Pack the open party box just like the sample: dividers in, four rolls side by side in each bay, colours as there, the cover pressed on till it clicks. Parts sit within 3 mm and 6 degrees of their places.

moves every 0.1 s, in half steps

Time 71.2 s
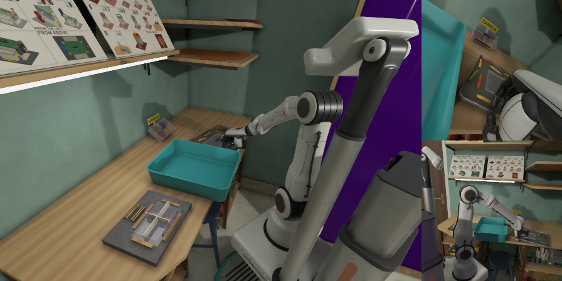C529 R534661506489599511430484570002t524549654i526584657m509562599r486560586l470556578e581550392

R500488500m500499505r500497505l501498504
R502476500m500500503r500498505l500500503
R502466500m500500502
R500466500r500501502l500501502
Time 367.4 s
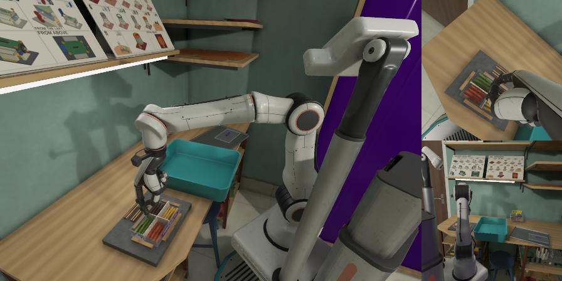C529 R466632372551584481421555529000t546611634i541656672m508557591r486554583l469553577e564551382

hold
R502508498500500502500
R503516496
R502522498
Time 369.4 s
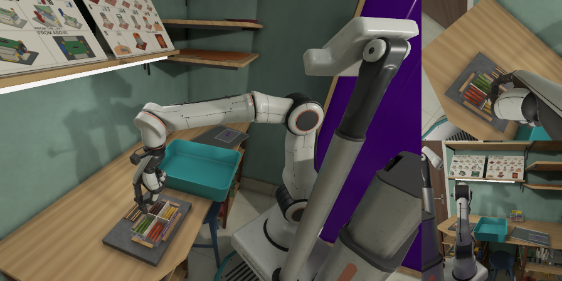C529 R465631372550584481421554529000t546611634i541656672m508557591r486554583l469553577e564551382

hold
R497500504501482506500
R495504505504464513500
R497506505503458515500
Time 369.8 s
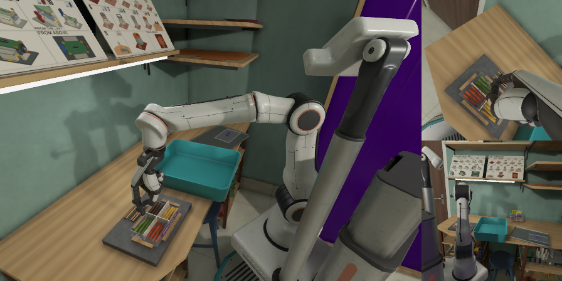C529 R464632373548587491414549515000t546611634i541656672m508557591r486554583l469553577e565551382

R497508505501456516500
R496510507499456516500
R496510507498456518500
R498508508497458518500
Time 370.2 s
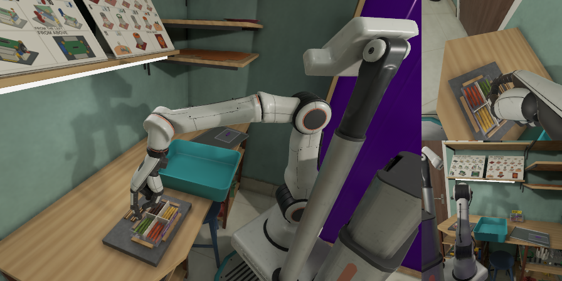C529 R462634375538592506409538485000t546611634i541656672m508557591r486554583l469553577e569550383

R501508506495458517500
R498510508495456517500
R498510508493456515500
R500510508491456515500
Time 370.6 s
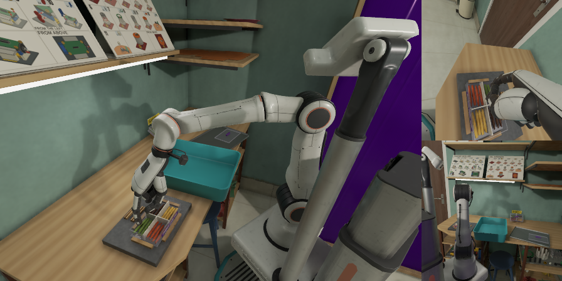C529 R460637377524596513416528453000t546611634i541656672m508557591r486554583l469553577e572550383

R498508510491456515500
R500508510489456514500
R498510510487456512500
R498510512486458509500
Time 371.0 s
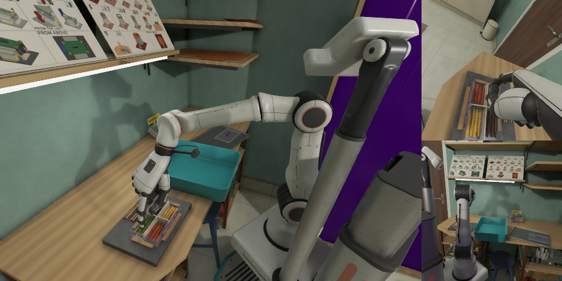C529 R459640379510599512435515426000t546611634i541656672m508557591r486554583l469553577e571550385

R497510514486458509500
R495510513486456509500
R495512513487456506500
R495514513485458503500
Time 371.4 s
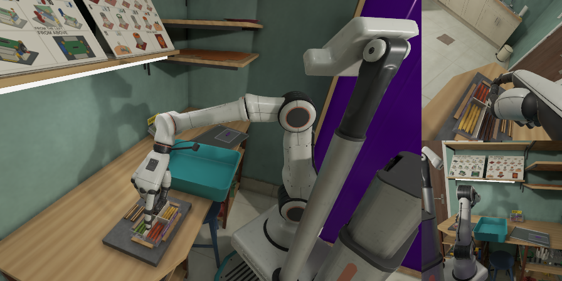C529 R457642381501600503463504407000t546611634i541656672m508557591r486554583l469553577e563551388

R495516515485458503500
R493518515485458503500
R493518513488464500500
R496512507492480498500
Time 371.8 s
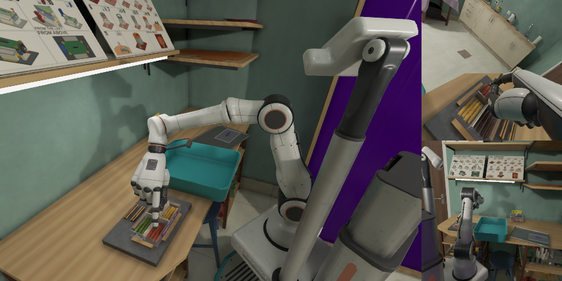C529 R456646383499600493491493401000t546611634i541656672m508557591r486554583l469553577e550556392

hold
hold
R504498499500500498500
hold
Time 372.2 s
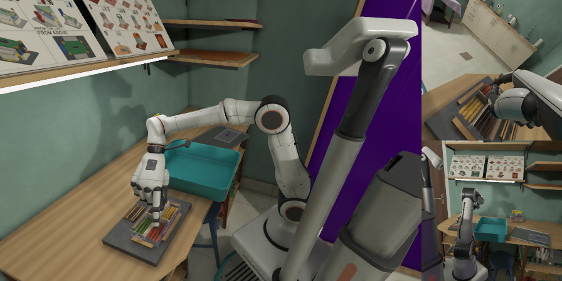C529 R456646384500600493492493401000t546611634i541656672m508557591r486554583l469553577e549556393

hold
hold
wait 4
R506512501
R508524502
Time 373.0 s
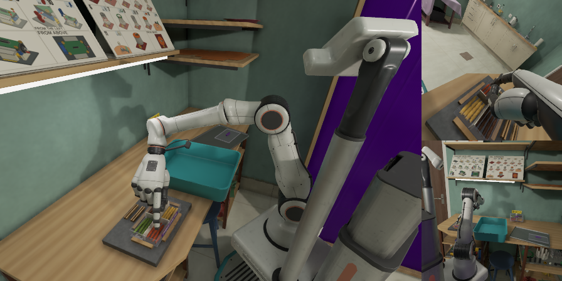C529 R456648384500600493492493401000t546611634i541656672m508557591r486554583l469553577e548557393

R506526501
R504520501
R504516501
R502510500
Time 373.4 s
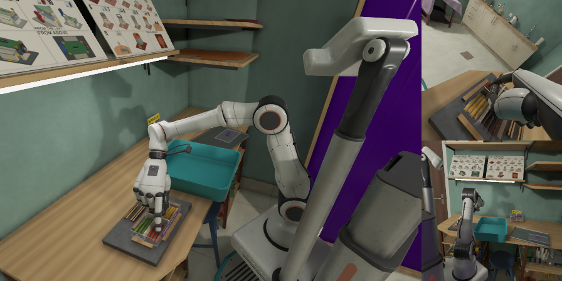C529 R457653384500600493492493401000t546611634i541656672m508557591r486554583l469553577e547557394

R502504500
hold
R502498500
hold
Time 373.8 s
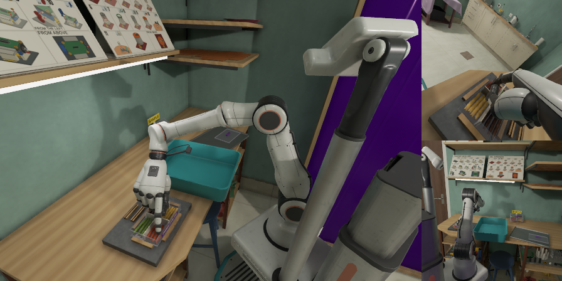C529 R457653384500600492492492401000t546611634i541656672m508557591r486554583l469553577e547557394

hold
R502500500
Ri499499500
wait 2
R502500500
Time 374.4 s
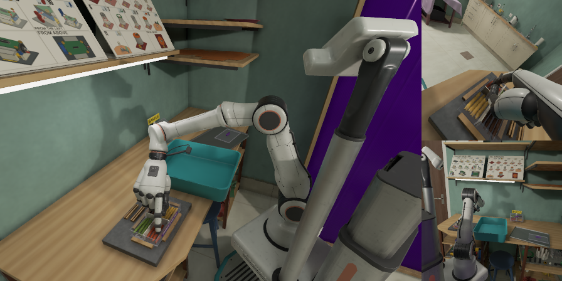C529 R457653384500600492492492401000t546611634i540656672m508557591r486554583l469553577e547557394

R502502500i500499501
hold
hold
hold
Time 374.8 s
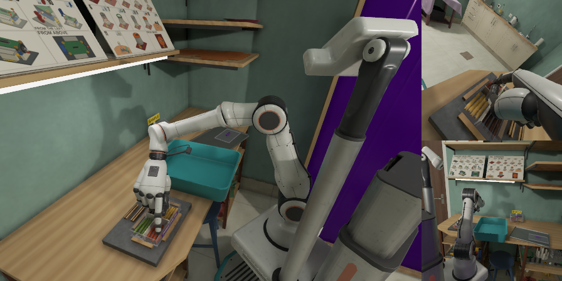C529 R457653384500600492492492401000t546611634i541656672m508557591r486554583l469553577e547557394

R502500500
R504500503
hold
R504500503
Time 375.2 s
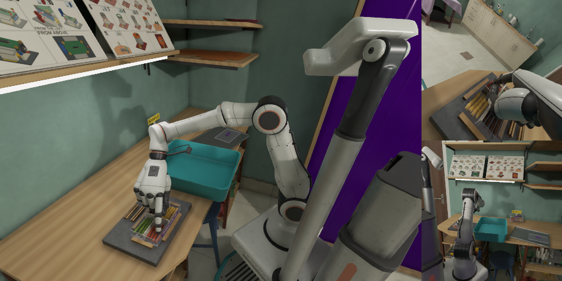C529 R457654384500600492492492401000t546611634i541657672m508557591r486554583l469553577e547557394

R502498502i501498501
R502494500i501497501
R502486500
R502476500i500498500
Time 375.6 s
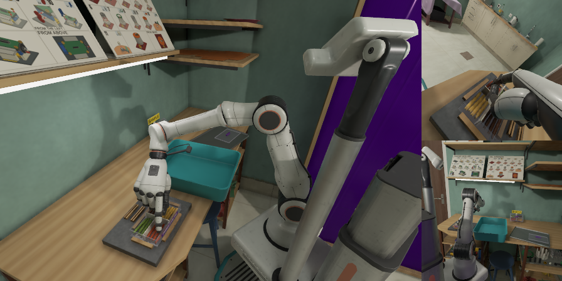C529 R457652384500600492492492401000t546611634i541655673m508557591r486554583l469553577e547557394

R502468500i499501499
R502464500
R502476498
Ri500501500
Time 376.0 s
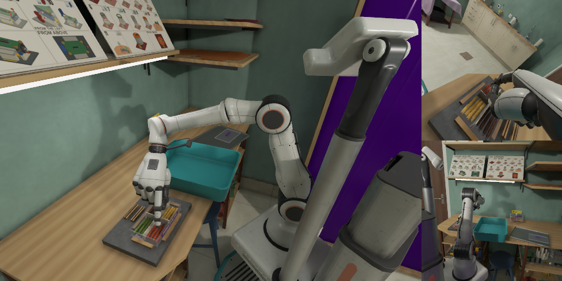C529 R457646384500600493492493401000t546611634i541655672m508557591r486554583l469553577e549556393

hold
hold
R497490504501498515500
R493484505504498529500
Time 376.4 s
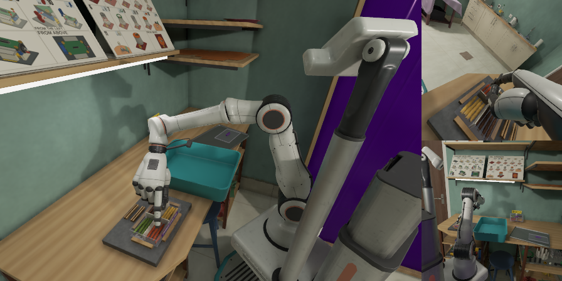C529 R456646385496600493493493401000t546611634i541656672m508557591r486554583l469553577e551556393

R493484505506498540500
R493490507508498544500
R492496509508498544500
R493500507506498542500
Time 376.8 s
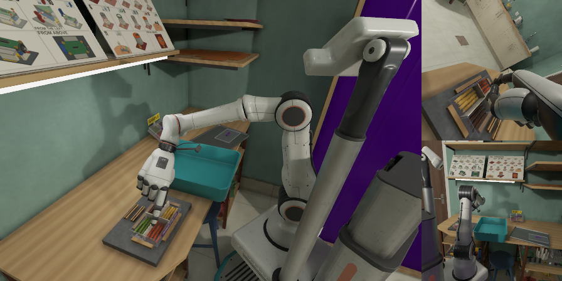C529 R452643386466594498496496400000t546611634i541656672m508557591r486554583l469553577e564551389

R495500505503500527500
hold
hold
hold
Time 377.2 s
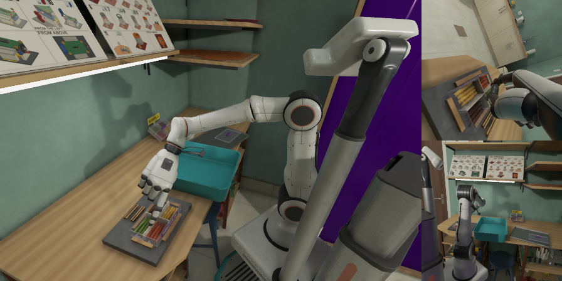C529 R451643387455589499497497400000t546611634i541656672m508557591r486554583l469553577e568550388

R510510500500498500500
R516522499498498500500
R512524500
R504520501
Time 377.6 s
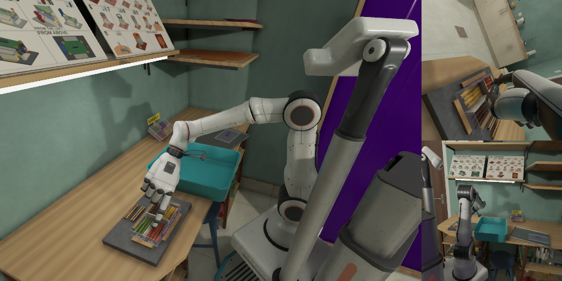C529 R453648387455589498497497400000t546611634i541656672m508557591r486554583l469553577e568551388

R498516502
R495512503
R497508504
R500504502
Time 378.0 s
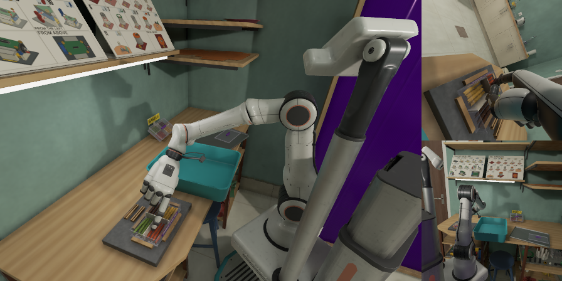C529 R452650387455590498498496400000t546611634i541657672m508557591r486554583l469553577e565551389

R502502500
hold
hold
Ri501499500
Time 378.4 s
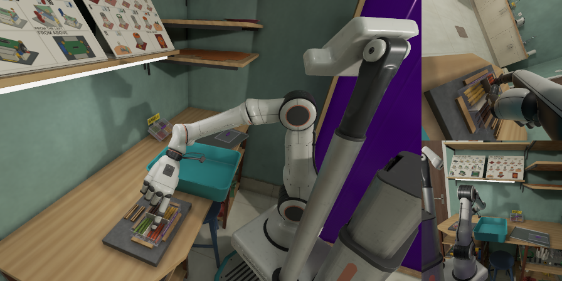C529 R452651387455589498498496400000t546611634i540657672m508557591r486554583l469553577e565551389

hold
hold
Ri501499501
R502502500
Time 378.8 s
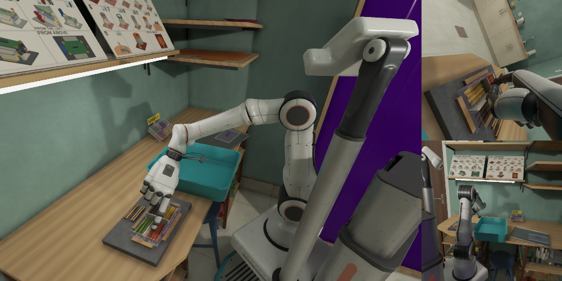C529 R452651387455589497498496400000t546611634i541657672m508557591r486554583l469553577e565551389

hold
Ri500498501
hold
hold
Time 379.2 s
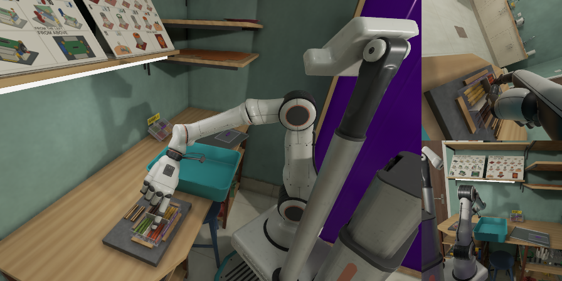C529 R452651387455589497498496400000t546611634i540656673m508557591r486554583l469553577e565551389

R500504502498500489500i501498500
R498508502494500478500
R495510503493500474500
R495510503493500474500
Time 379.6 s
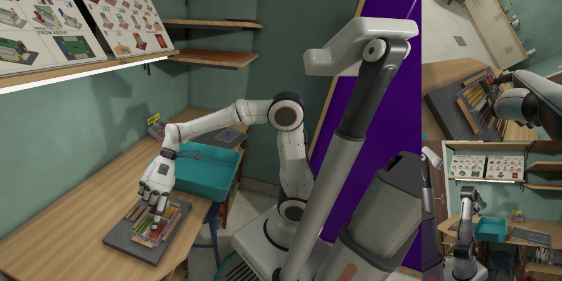C529 R452653387470595492497490401000t546611634i541656672m508557591r486554583l469553577e558553392

R498510502493500474500
R498510502493500474500
R498510502493500474500i500498501
R498510500493500474500
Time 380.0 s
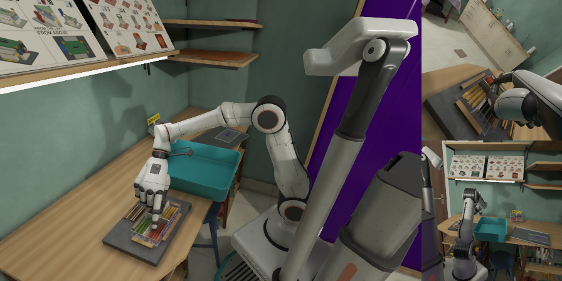C529 R452655387489598485494485401000t546611634i541656672m508557591r486554583l469553577e547557396

R500510500491500474500
R500510500491500474500
R500512502493500474500
R500510500492498476500
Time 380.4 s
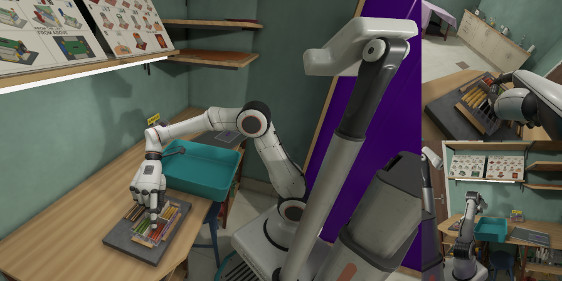C529 R453657386508597478491479403000t546611634i542656672m508557591r486554583l469553577e537564400

R502504500495500485500i499498501
R504496499
R507486497
R507476497502500500500
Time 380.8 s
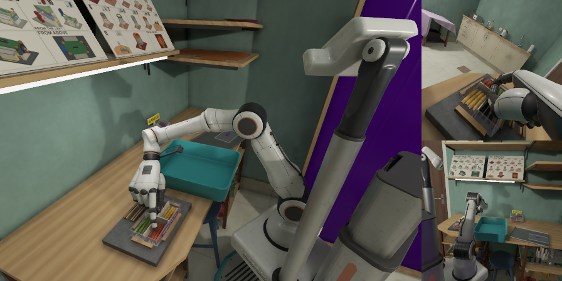C529 R453656386512596477490478403000t546611634i541654673m508557591r486554583l469553577e534566400

R504466499i500501500
R504464499i500502499
R504476499
hold
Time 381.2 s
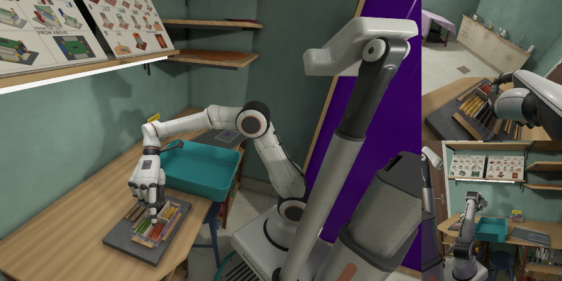C529 R454650386512597477490478403000t546611634i541656672m508557591r486554583l469553577e536564400

hold
hold
R496490501504500503500
R489484502507500507500
R482480500514500513500
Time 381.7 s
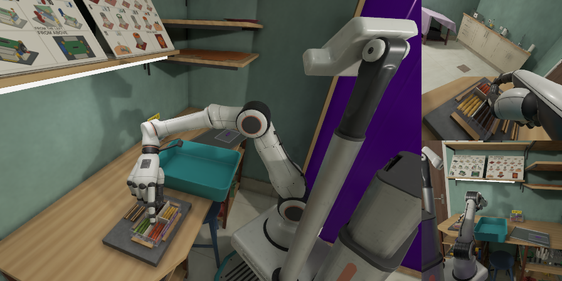C529 R452649386510597480490480402000t546611634i541656672m508557591r486554583l469553577e537563399

R477480502519500516500
R478486500518500514500
R484494501514500511500
hold
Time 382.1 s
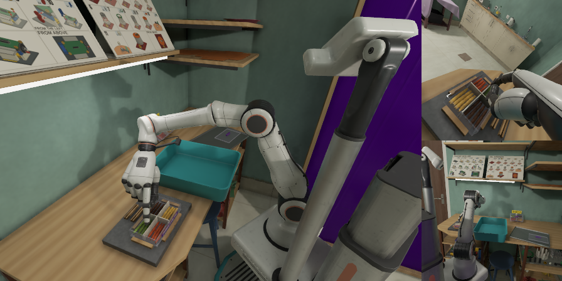C529 R447646387501600492492492401000t546611634i541656672m508557591r486554583l469553577e539561396

R500496500
hold
R502498500
R504502501
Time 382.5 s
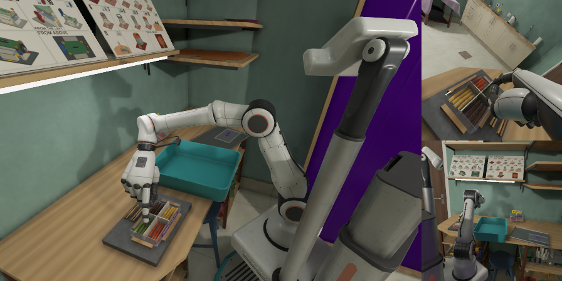C529 R446646387500600493492493401000t546611634i541656672m508557591r486554583l469553577e540561396

R505512503
R507524504
R506528501
R504522501
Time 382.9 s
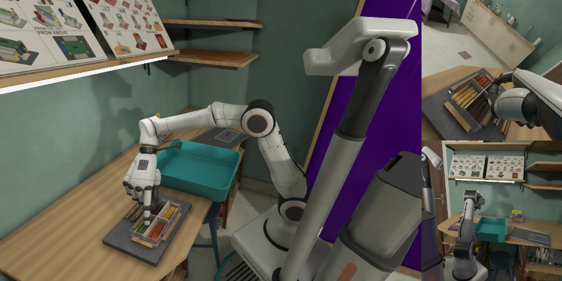C529 R447650388500600491492491401000t546611634i541659671m508557591r486554583l469553577e539561396

R504524501i500497501
R502524500i499495502
R502520498508498502500i499494503
hold
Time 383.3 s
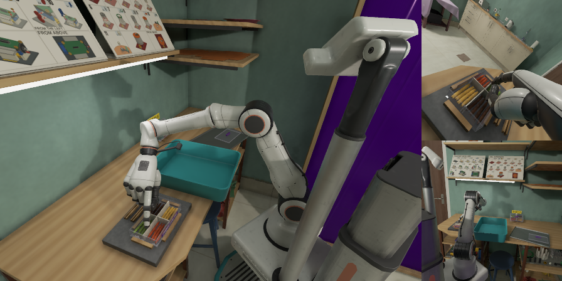C529 R447652388500599487492488401000t546611634i542663669m508557591r486554583l469553577e538562398

R504516501i499491504
Ri499489504
R504512501i499488505
R504504501i498487505
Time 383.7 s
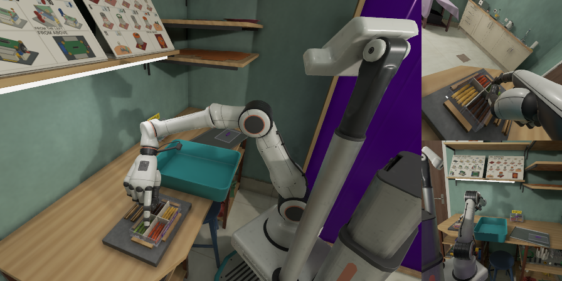C529 R447651387500599487492487401000t546611634i542662670m508557591r486554583l469553577e538563398

R505494503i498486505
R505494503i498485505
R503498505i499486505
Ri499488504
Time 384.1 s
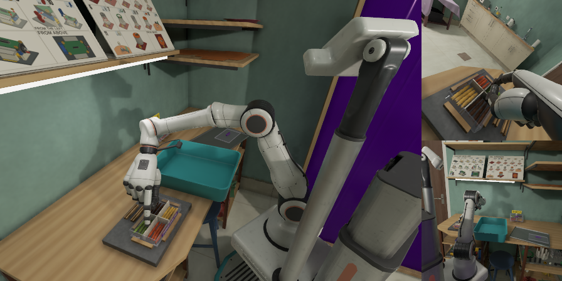C529 R447650388500599490492490401000t546611634i540656672m508557591r486554583l469553577e539562397

R501500504
R504492503
R504484503i500491503
R502472500i501501500
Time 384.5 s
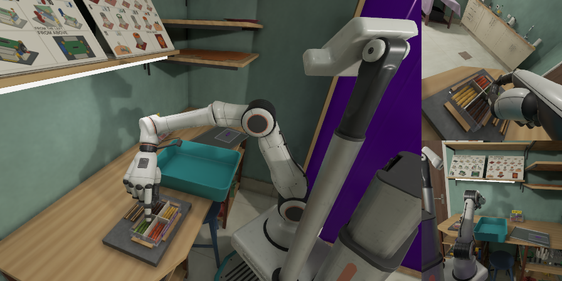C529 R447647388500600492492492401000t546611634i540646676m508557591r486554583l469553577e540561396

R502462500i501508497
R502474498i501509497
hold
R502500500
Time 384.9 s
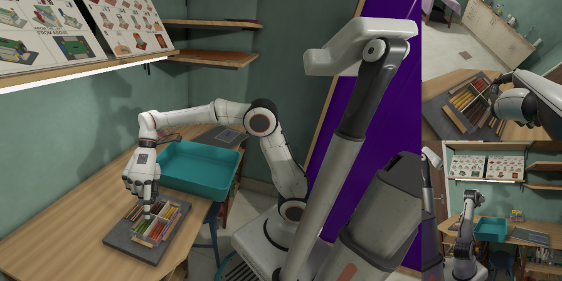C529 R447643388500600493493493401000t546611634i541655673m508557591r486554583l469553577e541560396

hold
R502496498500502500500
R507490493500516500500
R514482489500530500500
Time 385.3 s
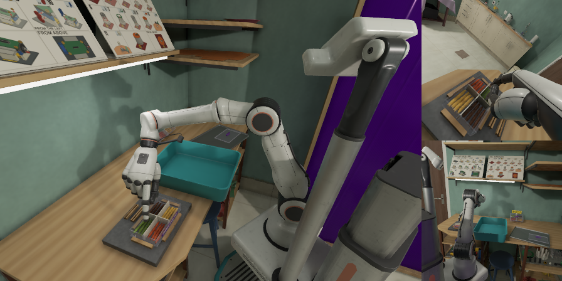C529 R448642387500600493484493401000t546611634i541655673m508557591r486554583l469553577e543559395

R520482483500540500500
R520484482500546500500
R520488482500548502500
R520488482502548502500
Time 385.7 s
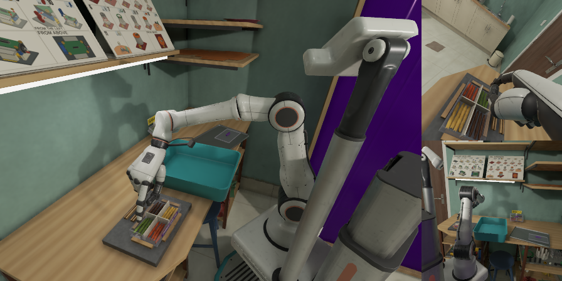C529 R451640384498600493452493413000t546611634i541655673m508557591r486554583l469553577e558553391

R520490482502548502500
R520490482500550502500
R520492483500550502500
R518494483502548502500
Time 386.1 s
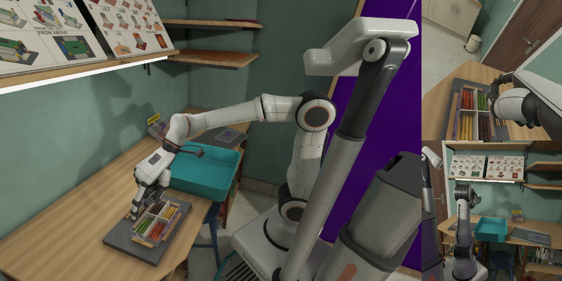C529 R455638380496600495423493436000t546611634i541655673m508557591r486554583l469553577e574549385

R517494485502548502500
R517496485502548502500
R517496485502544500500
R515496487502542500500
